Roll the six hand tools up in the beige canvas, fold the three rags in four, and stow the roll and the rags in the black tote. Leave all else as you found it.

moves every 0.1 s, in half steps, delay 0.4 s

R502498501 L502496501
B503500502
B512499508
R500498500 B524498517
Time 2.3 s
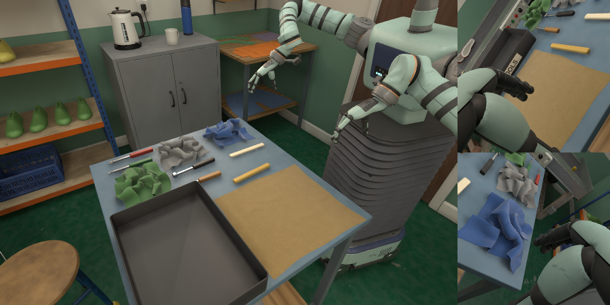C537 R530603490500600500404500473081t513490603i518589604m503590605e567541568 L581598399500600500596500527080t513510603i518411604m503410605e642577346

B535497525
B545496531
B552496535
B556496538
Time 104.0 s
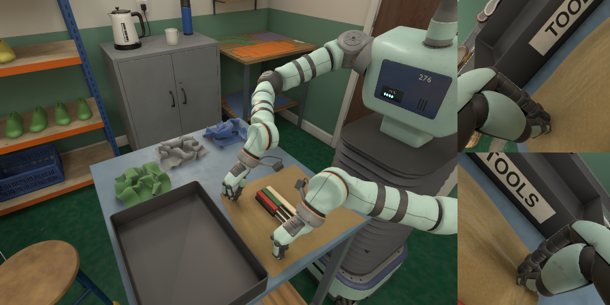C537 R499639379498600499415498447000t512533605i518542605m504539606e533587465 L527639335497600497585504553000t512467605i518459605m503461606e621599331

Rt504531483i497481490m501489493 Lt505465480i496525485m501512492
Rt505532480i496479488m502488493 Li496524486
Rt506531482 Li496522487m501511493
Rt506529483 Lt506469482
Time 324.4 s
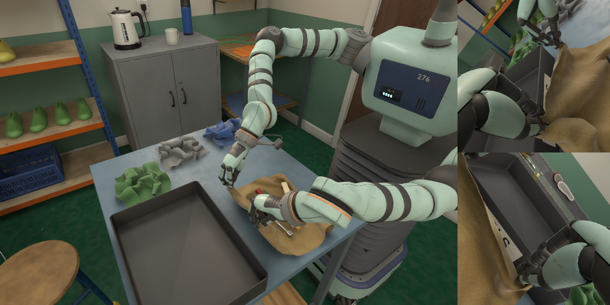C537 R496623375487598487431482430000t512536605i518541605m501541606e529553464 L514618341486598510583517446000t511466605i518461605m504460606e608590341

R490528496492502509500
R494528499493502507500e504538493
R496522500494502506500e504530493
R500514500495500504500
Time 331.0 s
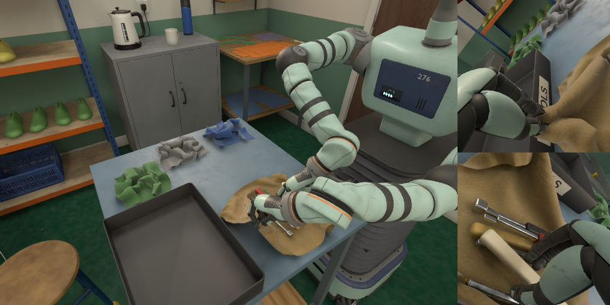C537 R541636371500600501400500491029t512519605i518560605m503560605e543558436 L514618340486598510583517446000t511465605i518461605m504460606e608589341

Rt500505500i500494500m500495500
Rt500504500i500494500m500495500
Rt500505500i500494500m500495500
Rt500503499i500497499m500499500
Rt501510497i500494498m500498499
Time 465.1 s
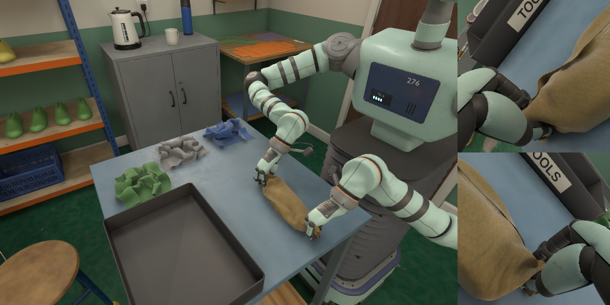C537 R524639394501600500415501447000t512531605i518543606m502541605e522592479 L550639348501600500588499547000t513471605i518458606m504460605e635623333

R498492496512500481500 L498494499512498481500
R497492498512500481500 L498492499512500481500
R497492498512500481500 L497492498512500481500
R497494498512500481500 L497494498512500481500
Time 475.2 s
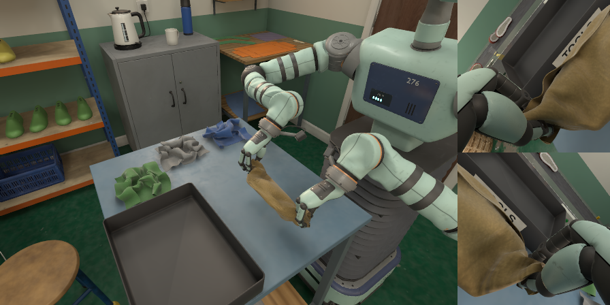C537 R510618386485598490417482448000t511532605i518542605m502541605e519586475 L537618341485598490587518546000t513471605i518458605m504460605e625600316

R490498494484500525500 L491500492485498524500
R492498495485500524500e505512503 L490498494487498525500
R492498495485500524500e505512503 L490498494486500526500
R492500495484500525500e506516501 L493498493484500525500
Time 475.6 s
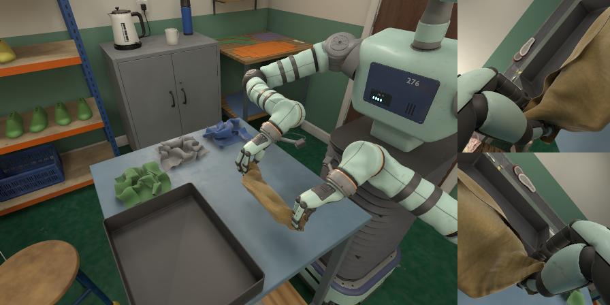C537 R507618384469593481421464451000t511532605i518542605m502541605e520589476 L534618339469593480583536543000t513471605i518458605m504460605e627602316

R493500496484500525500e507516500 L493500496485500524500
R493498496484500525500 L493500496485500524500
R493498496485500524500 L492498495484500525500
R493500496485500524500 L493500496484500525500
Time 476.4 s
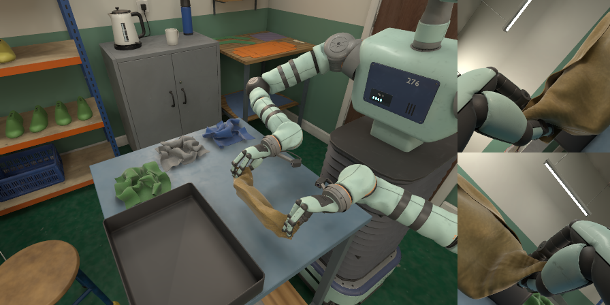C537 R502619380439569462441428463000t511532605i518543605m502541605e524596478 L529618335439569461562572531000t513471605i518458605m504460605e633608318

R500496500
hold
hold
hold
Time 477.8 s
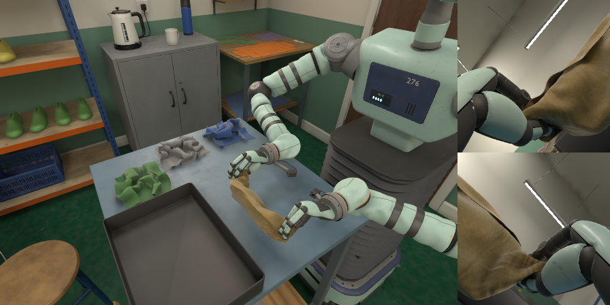C537 R499619379430556456453417470000t511532605i518543605m502541605e526600477 L527619334430556456551583524000t513471605i518458605m504460605e634610320

R519496512510500485500 L519496512510500485500e501492494
R524496515513500480500 L524496515513500480500e501492491
R525496516514500478500 L525496516514500478500e501494494
R527498517515500476500 L527498517515500476500
R527498517516500475500 L527498517516500475500
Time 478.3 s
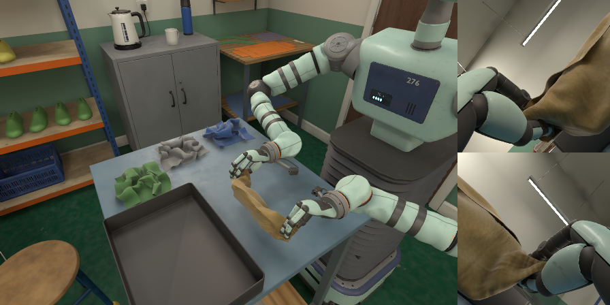C537 R501619380432560458449420468000t511532605i518543605m502541605e525599478 L528619335433560457555579526000t513471605i518458605m504460605e634610320

R529498518516500475500 L529500518516500475500
R531498519516500475500e496494502 L531500519516500475500
R531500519516500475500e497492501 L531500519516500475500
R529502521515500476500e498496499 L532502520516500475500
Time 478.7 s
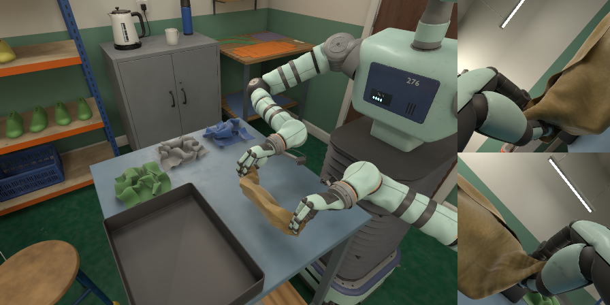C537 R507620383445576465436435460000t511532605i518543605m502541605e525598480 L534620338445576465568565534000t513471605i518458605m504460605e635609318

R532504520515500476500 L532502520516500475500
R534504521516500475500 L532504520516500475500e491504506
R534504521516500475500 L534504521516500475500
R534504521516500475500 L534506521516500475500
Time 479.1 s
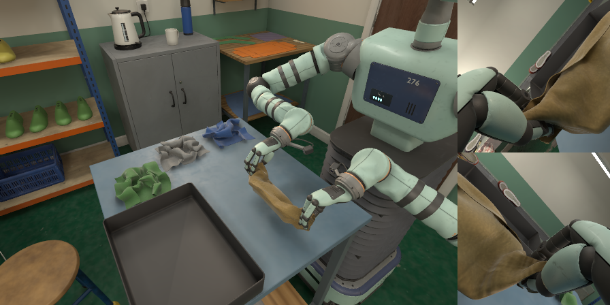C537 R514621388461588475425453453000t511532605i518543605m502541605e525597481 L541621343461589475578546541000t513471605i518459605m504460605e635610319

R534506521516500475500 L534506521515500476500
R532508520516500475500 L532508520514500474500
R531512519516500475500 L531514519514500474500
R525522516516500475500 L525524516515500476500
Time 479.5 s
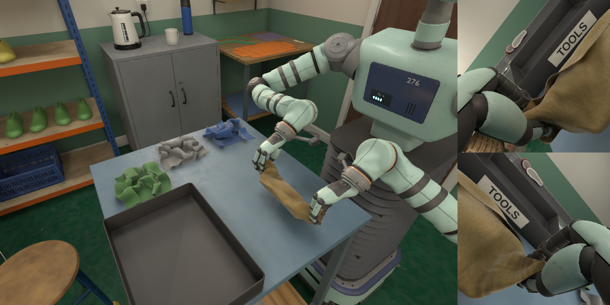C537 R521623392478597486418474449000t511532605i518543606m502541605e525598481 L549623348479597487586525545000t513471605i518459605m504460605e634612321

R520530513515500476500 L520530513515500476500
R515530510513500482500 L514530508513500480500
R510526506508500486500 L510526506510500485500
R507522504505500492500 L507522504505500492500
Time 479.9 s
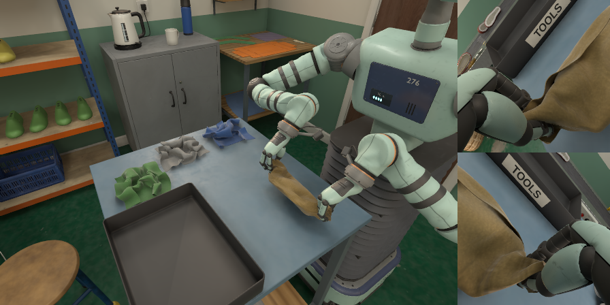C537 R529627397497600498415497447000t511532605i518543606m502541605e525598480 L556627352497600498588503547000t513471605i518459605m504460605e633615324

R505518503503500495500 L505518503
R502516501 L503516502
R502512501 L502514501
R502506501 L502506501
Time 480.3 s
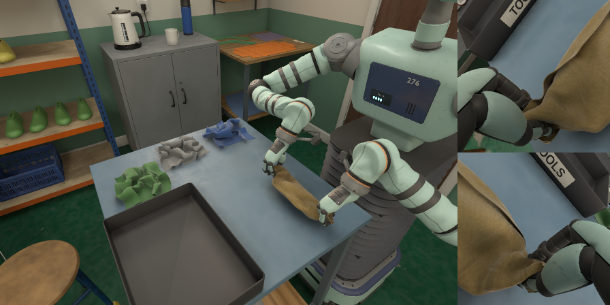C537 R532634399510599506416512447000t511532605i518543606m502541605e526599480 L559634354511599507588487547000t513471605i518459605m504460605e633616326

hold
hold
hold
hold
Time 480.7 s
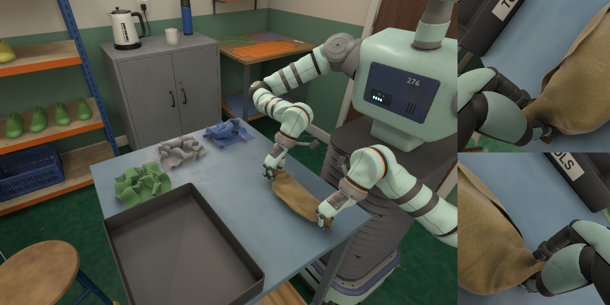C537 R532638399512599507416514447000t511532605i518543606m502541605e527601480 L559638354512599507588487546000t513471605i518459605m504460605e635618326

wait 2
L502496501499500502500t503471486i498516492m500505496
L502496501498500503500t500494497i500495500m499488501
Lt499517500i500475501m499474501
L502496501498500503500t500525500i500472500m499472500
L502494501t500524500i500476499m500480499
L503494502498500503500t500512499i500489498
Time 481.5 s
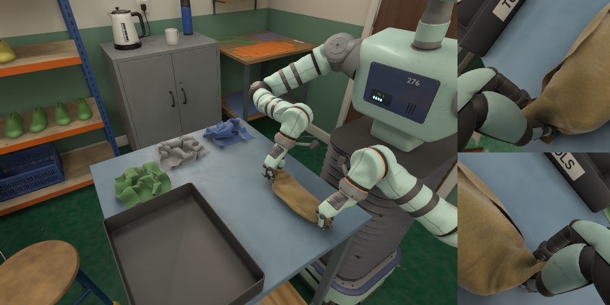C537 R532638399512599507416514447000t511532605i518543606m502541605e527602480 L559638354511599506588488547000t513470605i518458606m504459605e635618326

Li500497499
L502496501498500503500t500501500
hold
L502496501499500502500
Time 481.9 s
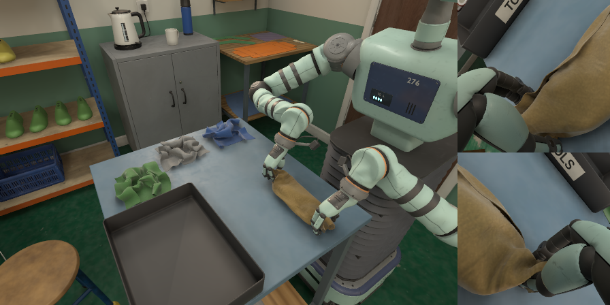C537 R532638399512599507416514447000t511532605i518543606m502541605e527602480 L559637354508600505588490547050t513492604i518429605m503429605e636618326

L502496501498500503500
L503494502
L503494502499500502500
L503490502499500502500
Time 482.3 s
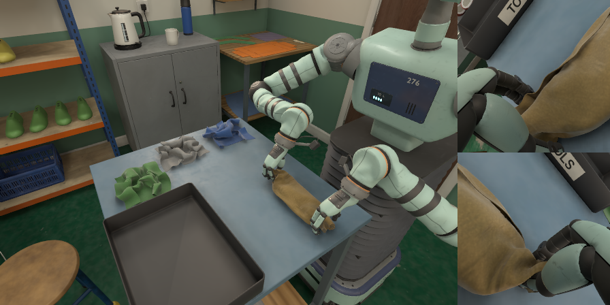C537 R532638399512599507416514447000t511532605i518543606m502541605e527602480 L559637354506600504588492547052t513493604i518428605m503429605e636618326

L506484501498500503500
L510478504498500503500
L512474503498500503500
L512470503497500505500
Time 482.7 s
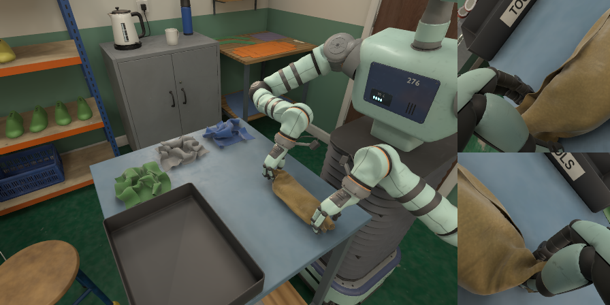C537 R532638399512599507416514447000t511532605i518543606m502541605e527602480 L559636354505600503588495547052t513493604i518428605m503428605e637618326

L511472505
L510476504498500503500
L508480503
L506488501
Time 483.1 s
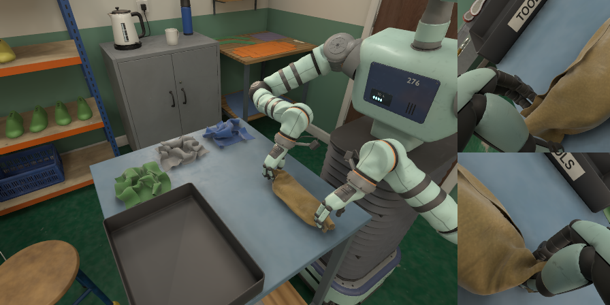C537 R532638399512599507416514447000t511532605i518543606m502541605e527602480 L561632355502600501588498547052t513493604i518428605m503428605e637618326

hold
hold
hold
L497504501
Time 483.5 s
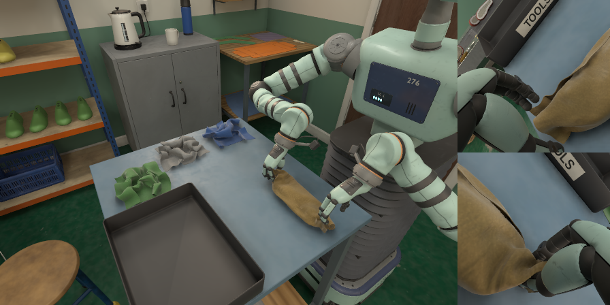C537 R532638399512599507416514447000t511532605i518543606m502541605e527602480 L563628355500600500588500547052t513493604i518428605m503428605e636618326

L496512500
L492520497
L490528496
L494532499
L500530500
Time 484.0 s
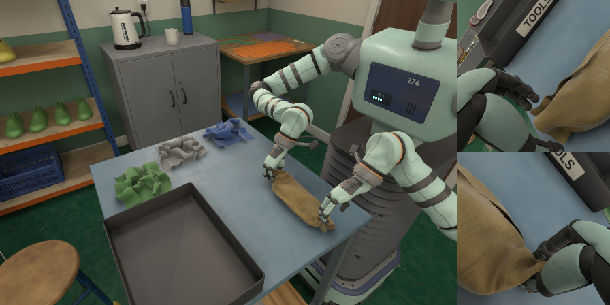C537 R532638399512599507416514447000t511532605i518543606m502541605e527602480 L562628355500600500588500547052t513493604i518428605m503428605e636618326

L502524501
L500516500
L500506500
hold
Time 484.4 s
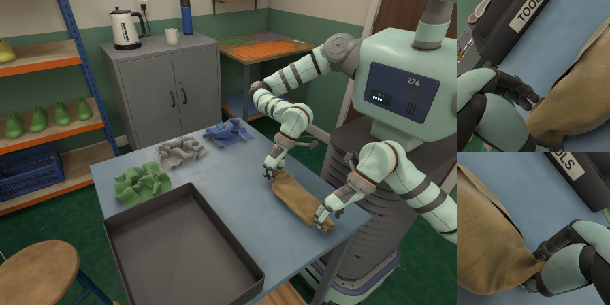C537 R532638399512599507416514447000t511532605i518543606m502541605e527602480 L560635354500600500588500547052t513493604i518428605m503428605e638619326

hold
Lt500497500i500503500m500503500
Lt500494500i500506500m500505500
Lm500505500
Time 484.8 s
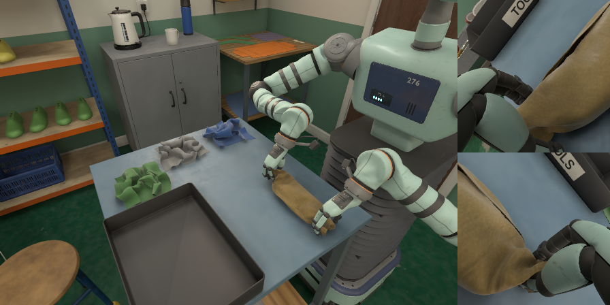C537 R532638399512599507416514447000t511532605i518543606m502541605e527602480 L560639354500600500588500547052t513493604i518428605m503428605e640620326

Lt500495500i500505500m500505500
Lt500496500i500505500m500505500
Lt500496500i500505500m500505500
Lt500496500i500504500m500505500
Lt500496500i500504500m500505500
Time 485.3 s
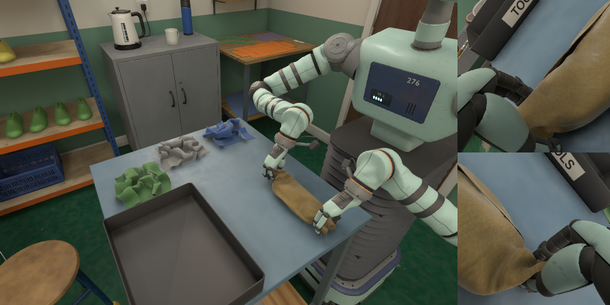C537 R532638399512599507416514447000t511532605i518543606m502541605e527602480 L560639354500600500588500547042t513488604i518434605m504433605e640620326

Lt500496500i500504500m500505500
Lt500496500i500504500m500505500
Lt500496500i500504500m500505500
Lt500496500i500504500m500505500
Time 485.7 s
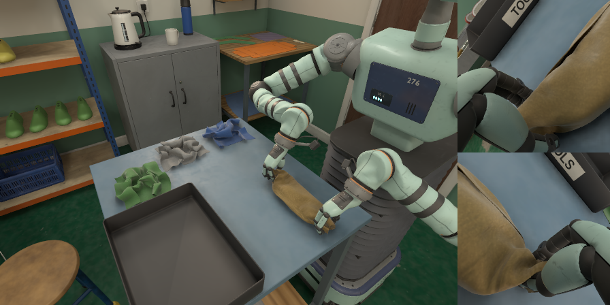C537 R532638399512599507416514447000t511532605i518543606m502541605e527602480 L560639354500600500588500547032t513484604i518439605m504440605e640620326

Lt500496500i500504500m500505500
Lt499496500i500504500m500505500
Lt499496500i500504500m500505500
Lt500495500i500504500m500505500
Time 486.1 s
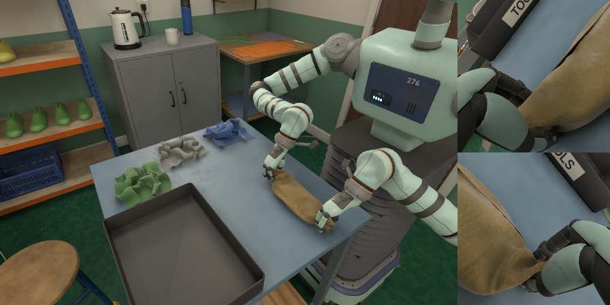C537 R532638399512599507416514447000t511532605i518543606m502541605e527602480 L560639354500600500588500547022t513479604i518444605m504446605e640620327

Lt500495500i500505500m500505500
Lt500495500i500505500m500505500
Lt500495500i500505500m500506500
Lt500494500i500505500m500506500
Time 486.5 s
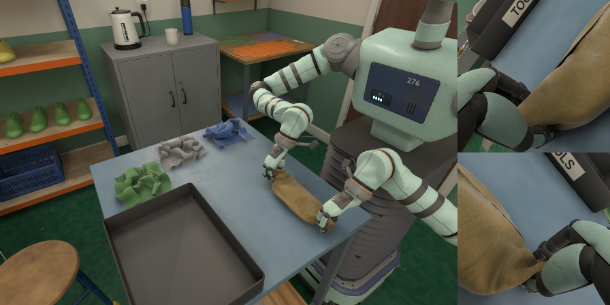C537 R532638399512599507416514447000t511532605i518543606m502541605e527602480 L560639354500600500588500547012t512475605i518449605m504452605e640620327

Lt500494499i500506499m500505499
Lt500492500i500507499
Lt500497499i500507498
Lt501489497i499506498m500505498
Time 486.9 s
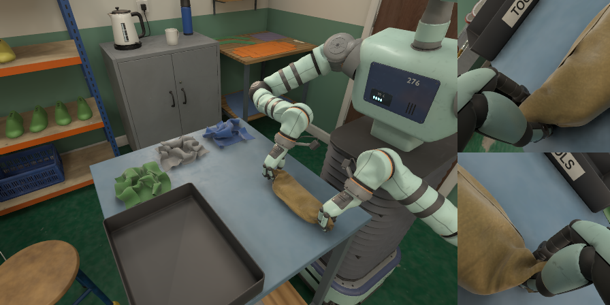C537 R532638399512599507416514447000t511532605i518543606m502541605e527602480 L560639354500600500588500547002t513470605i518454606m504458606e640620327

Lt502475490i498514494m501510495
Lt504464482i497521489m502513492
Lt505461478i496523487m502514491
Lt505461479
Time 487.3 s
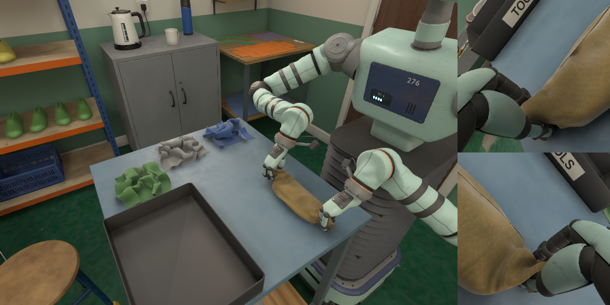C537 R532638399512599507416514447000t511532605i518543606m502541605e527602480 L560639354500600500588500547001t513471606i519457606m503459607e640620326

Li497524487
hold
hold
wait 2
R503496499
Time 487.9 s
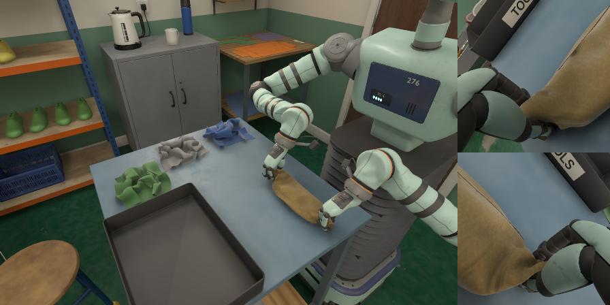C537 R532638399512599507416514447000t511532605i518543606m502541605e527602480 L560639354500600500588500547000t512470606i518457606m503459606e640620327

R501492498 L498492499502500497500
R497486498501500498500 L495484497505500492500
R493480496502500497500 L487476494510500485500e464482494
R488474493503500495500 L482472491512500481500
R478476486504500493500 L472472485511500483500
R468480480505500492500 L464476478511500483500
R459484475505500492500 L458482473508500486500
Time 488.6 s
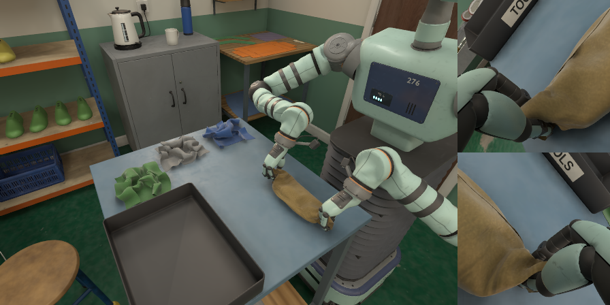C537 R531637399512599508416514447000t511532605i518543606m502541605e526601480 L560638354503600502588496547000t512470606i518457606m503459606e638619326

R454488471506500490500 L454486471507500488500
R451490472506500490500 L454488471506500490500
R453490470506500490500 L454490471506500490500
R454492471505500492500 L454492471505500492500
